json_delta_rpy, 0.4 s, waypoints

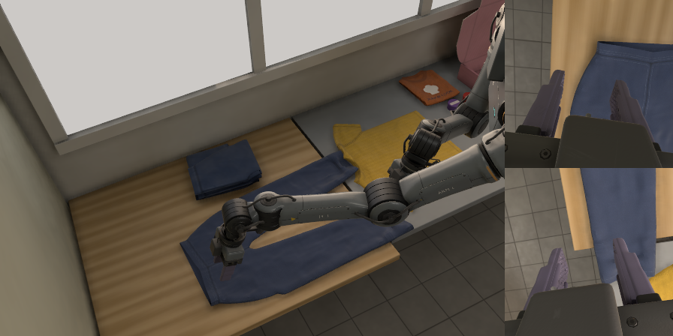R 294 163 233, 27 25 -93, 68 -73 0, 50. L 707 505 232, 25 19 -95, 61 -80 0, 50. Base. Camera 327 1101 1355, 27 -63 -73, -95 -30 -9

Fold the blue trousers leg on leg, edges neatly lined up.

{"right": {"position": {"x": 0.0, "y": -0.2, "z": -106.2}}, "left": {"position": {"x": 0.2, "y": -0.1, "z": -106.6}}}
